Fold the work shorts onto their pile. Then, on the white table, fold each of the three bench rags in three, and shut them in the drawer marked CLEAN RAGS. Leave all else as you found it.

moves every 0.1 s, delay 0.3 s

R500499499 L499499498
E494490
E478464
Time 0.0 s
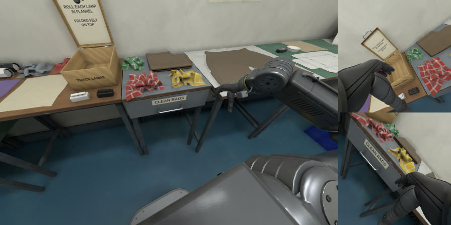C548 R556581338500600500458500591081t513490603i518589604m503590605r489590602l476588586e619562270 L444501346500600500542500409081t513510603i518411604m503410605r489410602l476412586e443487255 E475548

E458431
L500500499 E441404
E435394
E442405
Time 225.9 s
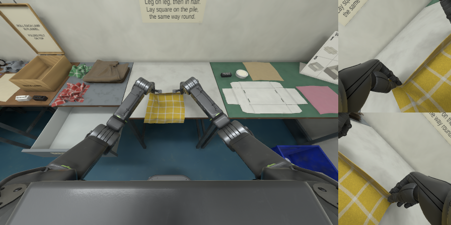C556 R521637383499599510495490599000t514536606i520544606m504541606r489538603l477540592e562600290 L472637383501599510495510401000t508454601i518460605m503435605r490433602l477431592e436603288 E500556

R500500513501500499500 L498500508
R501500513 L498500508
R501500511 L498500507
R501499508 L499500505
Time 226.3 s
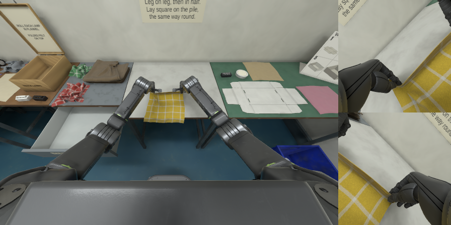C556 R521637386499599510495490599000t514536606i520544606m504541606r489538603l477540592e560598292 L472637385501599510495510401000t508454601i518460605m503435605r490433602l477431592e437601290 E500556

L499499503
R501499502
hold
hold
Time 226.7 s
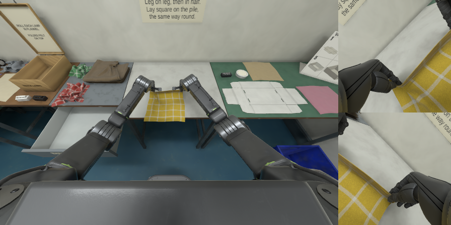C556 R521637389500599511494489599000t514536606i520544606m504541606r489538603l477540592e558596294 L472637387501599510495510401000t508454601i518460605m503435605r490433602l477431592e438600291 E500556

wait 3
R501496495502500500500 L499497495502500501500
R501493490504500500500 L499494491504500500500
R501489483507500501500 L498490484508500500500
R501487478510500501500 L498488479510500500500
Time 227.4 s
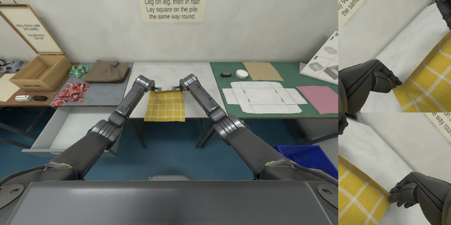C556 R521637390500599511495489599000t514536606i520544606m504541606r489538603l477540592e557596294 L472637387501599510495511401000t508454601i518460605m503435605r490433602l477431592e438600291 E500556

R501489474512500501500 L498490475512500500500
R502493473513500501500 L498493473514500500500
R502497472515500501500 L498497472515500499500
R502499471516500501500 L499500471516500499500
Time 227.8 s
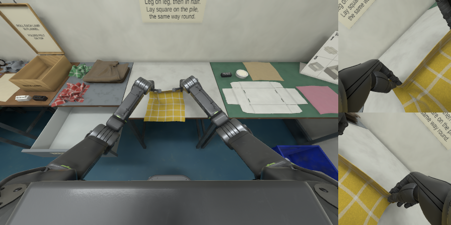C556 R521634385499598519495481598000t514536606i520544606m504541606r489538603l477540592e563602288 L472634383501598519495519402000t508454601i519460605m503435605r490433602l477431592e433605285 E500556

R502501471516500501500 L499501471516500499500
R501502471517500501500 L499502471517500499500
R501505471517501501500e510520464 L499505472517500500500
R501509472517501501500e506519462 L499509472517500500500
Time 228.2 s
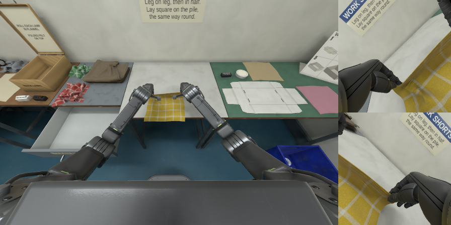C556 R521633377498594534495466594000t514536606i520544606m504541606r489538603l477540592e568609278 L472633375501594534495534406000t508454601i519460605m503435605r490433602l477431592e429612274 E500556

R502513473517500501500 L499514473517500499500
R502516474516500501500 L499517473517501499500
R502518475516500501500 L499519475516501499500
R501520477515500501500 L499520476515500500500e517513459
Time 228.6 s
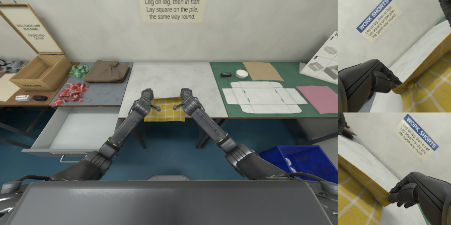C556 R521635370498586551496449586000t514536606i520544606m504540606r489538603l477540592e570615266 L471635368502586551496551414000t508454601i519460605m503435605r490433602l477431592e428618261 E500556

R501518481513500500500 L499518481512500500500
R501516485509500500500 L499515485509500500500
R501510491506500500500 L499510491
L499506495503500500500e504501493
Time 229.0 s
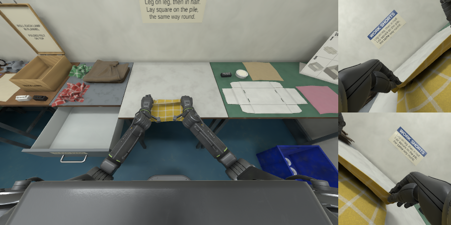C556 R521640363496576564496436576000t514535606i520544606m504540606r489538603l477540592e567621254 L471640361503576565496565424000t508454601i519460605m503435605r490433602l477431592e433622248 E500556

L499502497e500500498
hold
hold
hold
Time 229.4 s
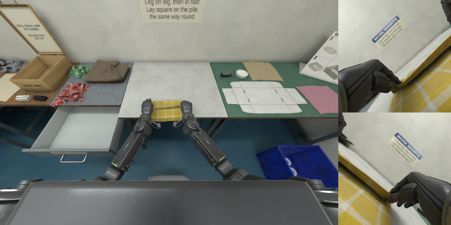C556 R521643361496572569496431572000t514535606i520544606m504540606r489538603l477540592e564622250 L471643359503572569496569428000t508454601i519460605m503435605r490433602l477431592e436623244 E500556

hold
R501498498t500519493i497490496m500496497r500502500l500501500 Lt505521504i499487500m500513500r499511500l500512501
R501498498501500500500t499507497i498498499m500503499r500507500l499506501 L499499498501500500500t507529504i499480500m500511500e496499501
R501498498502500500500t499494499i499507500m500511500r500513500l499513501 Lt508532503i498475499r500511500l500510500e494499501
R501498497t499488499i499510499m500512500r500512500l500512500 L500498497502500500500i498485498l500504499e493499501
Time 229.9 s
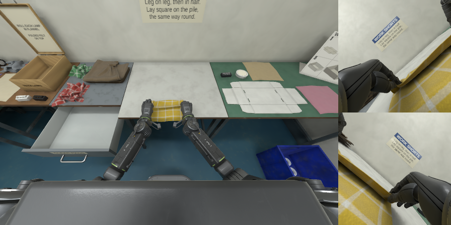C556 R521643361496572569496431572000t514535606i520544606m504540606r489538603l477540592e564622250 L471643358503572570496570428000t508454601i519460605m503435605r490433602l477431592e436623244 E500556

R500498497502500500500t499487499i499509499m500512500r501507499l501512500 L500498497t499501500i500500501
R500498496t500491499i500506499m500506499r500506500l501506499 L500498497502500500500t497494501i501507502
R500498496502500500500t500497500i500502500m500502500 L500498496t497492501
R500498496 L500498496502500500500t499495500e496499499
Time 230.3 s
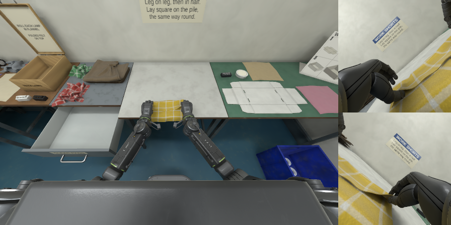C556 R521643360496571570496430571009t513529605i518551606m503551605r489550602l476552592e564622249 L471643358503571570496570429029t516483604i516438603m503446605r489445603l477443592e434623244 E500556

R500498497
Ri500499500
hold
R500499499 L500499499
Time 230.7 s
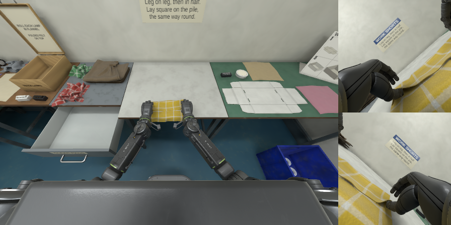C556 R521642359496570572496428570018t513524605i518555605m503555605r489554602l477556592e564622248 L471643357503570572496572430018t513476605i518445606m503446605r490446603l477443591e433623244 E500556

hold
hold
R500499494501500500500 L501499493
R500498488 L501498488
R500498479502500501500 L501497479501500500500
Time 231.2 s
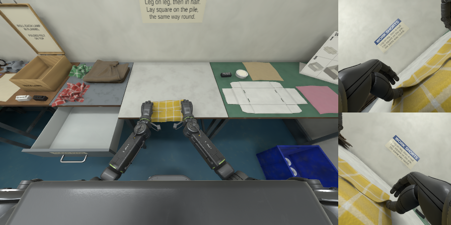C556 R521642359496570572496428570018t513524605i518554605m503554605r489554602l477556592e564622248 L471643357503569572496572431018t513476605i518445606m503446605r490446603l477443591e432623244 E500556

R500497472503500501500 L500496473502500499500
R499498468504499501500 L499497469504501499500
R499499466506499501500e506500471 L497498468506501499500
R499500466507499500500e507499471 L494500468507501500500
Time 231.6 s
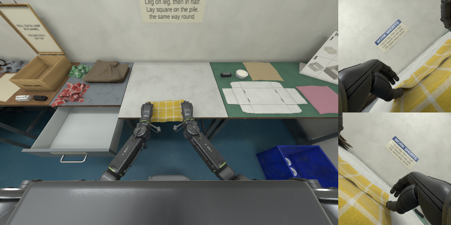C556 R521642354496568573497427568018t513524605i518554605m503554605r489554602l477556592e565623243 L471642352503569572496572431018t513476605i518445606m503446605r490446603l477443591e432623239 E500556

R499500466508499500500 L491501468507501500500
R499502466508499501500 L491502468508501500500
R498503466509498501500 L491503468509501499500
R498506467510498501500 L491505468510502499500
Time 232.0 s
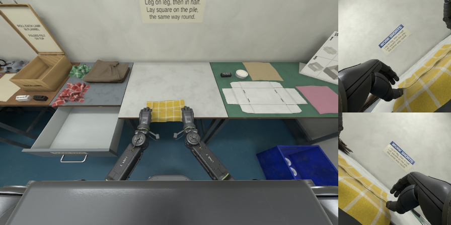C556 R521642344495563577496423563018t513524605i518554605m503554605r489554602l477556592e566623234 L470642342505564577496577436018t513476605i518445606m503446605r490446603l477443591e432623228 E500556

R498508468510498501500 L492507468511502499500
R498508473509499501500 L493507473510502499500
R498507479507499501500 L495507478508501499500
R499504487
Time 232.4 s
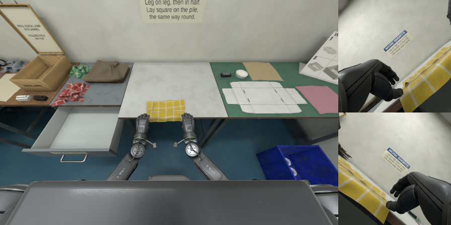C556 R520643334493555583496417555018t513524605i518554605m503554605r489554602l477556592e571621228 L467643333506556583496583444018t513476605i518445606m503446605r490446603l477443591e423620222 E500556

L499502493
hold
R500500499
hold
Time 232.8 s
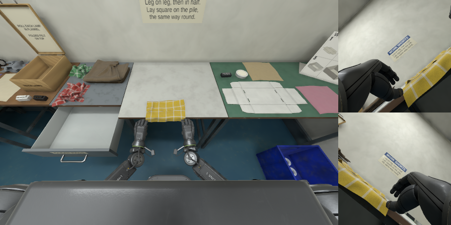C556 R520645328492550586496413550018t513524605i518554605m503554605r489554602l477556592e574620227 L466644327507550586496587450018t513476605i518445606m503446605r490446603l477443591e418618222 E500556

hold
R500501499501500500500t500495500i500505500m500505500r500506500l500506500 L500502500501500500500t500505500i500495500m500495500r500494500l500495500
R501502499502500500500t500489500i500511500m500511500r500510500l500511500 L500504500502501500500t500511500i500489500m500489500r500490500l500490500
R501505500504500500500t500485500i500516500m500516500r501511500l500516500 L500508500503500500500t500516500i500485500m500484500r500488500l500485500
R501506500505499500500t500482500i500518500m500518500r500516500l501514500 L500510500504500500500t500518500i500483500m500482500r500485500l500486500
R502507500505500500500i500512500m500512500r500514500l501509499 L500511501505500500500r500487499
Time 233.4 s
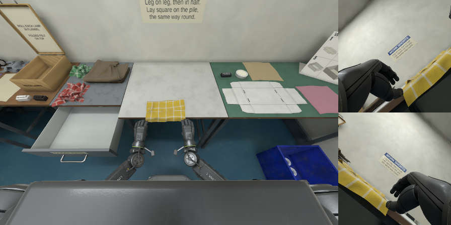C556 R519645328492550587496413549022t513522605i518557605m503557605r489557602l477559592e574620227 L466645327507550587496587451022t513478605i518443606m503443605r490443603l477441592e418618222 E500556

R502507501505500500500 L501511502505500500500l501496499
R501507501505500500500l500503499 L501510503505501500500l500497499
R501506501505500500500l500502500 L501510503505501500500r500498500
R501506502505500500500 L500508504505501500500
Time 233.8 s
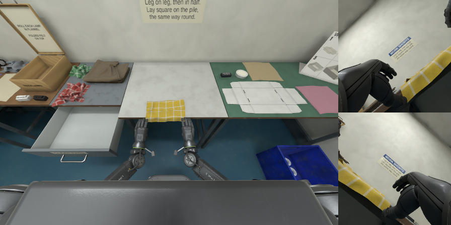C556 R520647328492545589496411545059t512503605i518575606m503575605r489575603l477575591e574621230 L466648328508545589496589455059t513496605i518425606m503424606r490426602l477424592e418618226 E500556

R501505503505500501500l499500500 L500507505505500500500
R501505506504500501500l499501500 L500506508504500500500
R501505510504500500500 L500506512504500499500
R501504514504500500500 L500505516504500499500
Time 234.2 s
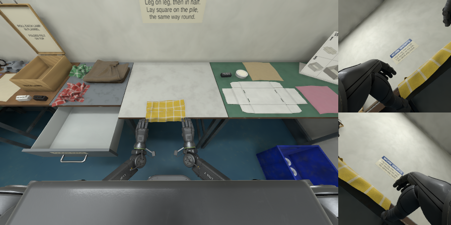C556 R520649329492540591496408540062t513502605i518576606m503576605r489577602l478577591e574621233 L466651329508540591496591460062t513498605i518424606m503423605r489423602l477422591e419619230 E500556

R501504516504500500500 L501505518504500500500
R500502518 L500503519
R500500518 L500501520
R499500518 L500499521
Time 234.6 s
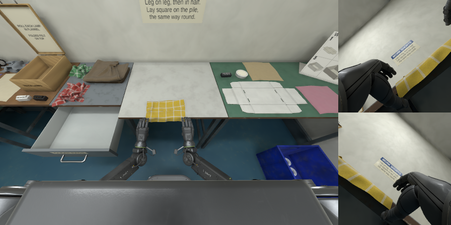C556 R521650333492536593496407536062t513502605i518576606m503576605r489577602l476578591e572621238 L466653333509536593497593464062t513498605i518424606m503423605r489423602l477422591e421620235 E500556

R500499519 L501499521
R499499516 L501499518
R499498513 L501499514
R500499508 L500500508
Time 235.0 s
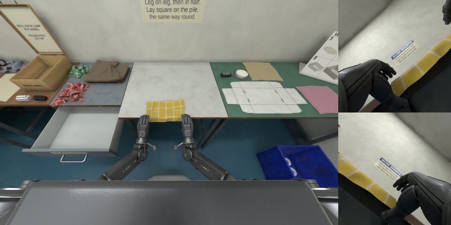C556 R520651339492534594497406534062t513502605i518576606m503576605r489577602l476578591e570622243 L466653340508534594496594466062t513498605i518424606m503423605r489423602l477422591e423621241 E500556

L500499504
R500499501
hold
hold
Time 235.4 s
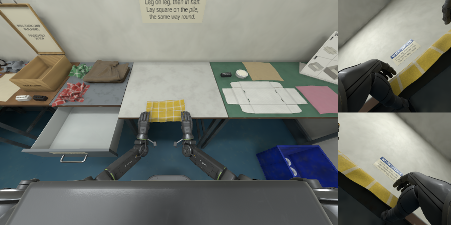C556 R520650343492534594497406534062t513502605i518576606m503576605r489577602l476578591e569622245 L466653344508534594496594466062t513498605i518424606m503423605r489423602l477422591e424621244 E500556

R500499497t500504500i500495500m500495500r500495500l500495501 L500499497t500495500i500503500m500505500r500506500l500505501
R500499496t500510500i500490500m500489500r500489500l500489501 L500498494501500499500t500489500i500509500m500511500r500511500l500511501
R501499495t500511500i500489500m500488500r500489500l500488501 L500497492t500489500i500509500m500512500r500512500l500512501
R501499495t500510500i500489500m500488500r500488500l500488500 L500496491t500489500i500509500m500512500r500512500l500512500
R500498495500500501500t500510500i500489500r500489500l500494500 L500496492t500490500i500511500m500511500r500510500l500506500e500501490
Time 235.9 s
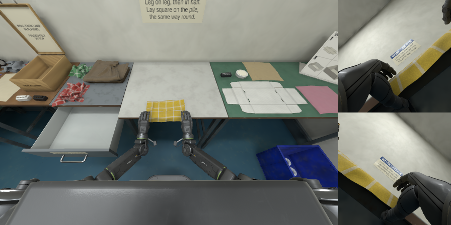C556 R520650343492534594497406534057t513503605i518573606m503574606r489575602l477575592e569622245 L466653344508535593496594466058t513496605i518426606m503426606r489426602l477425591e424621244 E500556

R500498495t500510500i500494500m500494500r500494500l500496500 L500497492500499500500t500491500i500506500m500506500r500505500l500504500e500501490
R500498494t500500499m500498500r500494500l500495500 L500496492t500497500i500507500m500504500r500504500l500503500e500501491
R500497494t500505499i500495499m500495499r500492500l500491500 L500496492i500503499m500502499l500504500
R500497494t500501500i500498500m500499500r500498500l500498500 L500496492t500495499i500506499m500504499r500508500l500508500
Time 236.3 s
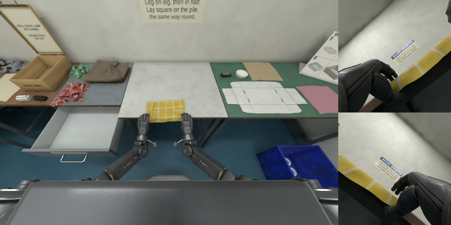C556 R520650341492534594497406534031t513516605i518559606m503560606r489560603l477562592e570622244 L466652342509534594497594466031t513483605i518438606m503440606r489440602l477438592e424621241 E500556

R500497495t500507499i500496499m500498499r500496500l501496500 L500495491t501488497i500508498m500505499l500507500
R501497495t500501500i500501500m500501500r500504500l501503500 L500495492t501485496i500509498m500505499
R501497495t500501500m500500501 L500494492t501490497m500504499r500503500l500503500
R500496496m500500501 L500495493t500498500i500502500r500503500l500503500
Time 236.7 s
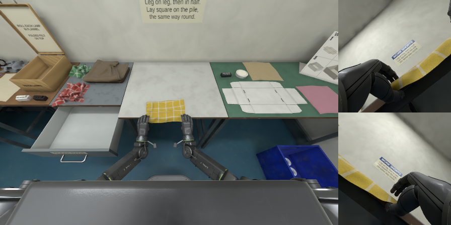C556 R520649340492534594497406534023t513520604i518556605m503557605r489554603l476556592e570622242 L466651339508534594497594466021t513478604i518444605m503444605r489446602l477444592e423621239 E500556

R500497496 L500495493t499503502i500499501r500503500l500503500
Rm500500499 L500496495t499505502m500500501l500503500
L500497497t499509502i500493501m500495501r500493500l500495500
Lt500508501i500493501r500491500l500494500
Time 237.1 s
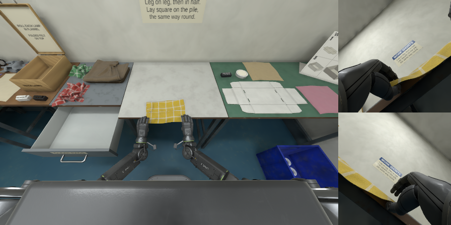C556 R520648339491534594497406534022t513522604i518556605m503557606r489557603l477558592e571622241 L466650337508534594497594466005t514467602i518451604m503449604r489451602l477449592e422620236 E500556

R500499499 Lt500506501r500494500
Lr500496500l500495500
hold
Rt500501500r500498500l500499500 Lt500498500i500501500m500501500r500501500l500502500
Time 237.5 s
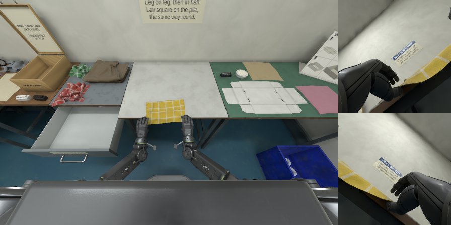C556 R520648338492534594497406534022t513522604i518556605m503557605r489557603l477558592e571622241 L466649336508534594497594466019t513476604i518445605m503444605r489445602l477445592e421620236 E500556

Rt500505500i500496500m500496500r500494500l500495500 Lt500494500i500505500m500505500r500505500l500505500
L501499498l500506500
R500499499t500504500i500495500m500496500r500494499l500495500 Li500505500m500505500r500505500l500506500
Rt500504500i500495500m500496500r500494499l500494500 L502499498t500496500i500505500m500505500r500505500l500506500
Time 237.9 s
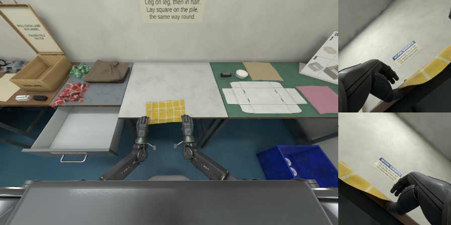C556 R520648338492534594497406534021t513523604i518556605m503557605r489556603l477558592e571622241 L466649336508534594497594466020t513477604i518444605m503444605r489444602l477444592e421620236 E500556

R500499498t500504500i500495500m500496500r500494500l500494500 L502499498500499500500t500496500i500505500m500505500r500505500l500506500
Rt500504500i500495500m500496500r500495500l500494500 Lt500496500i500506500m500505500r500505500l500506500
Rt500504500i500495500m500496500r500495500l500494500 L501499497t500496500i500506500m500505500r500506500l500506500
Rt500504500i500495500m500496500r500494500l500494500 L501499497t500496500i500506499m500505500r500506500l500506500
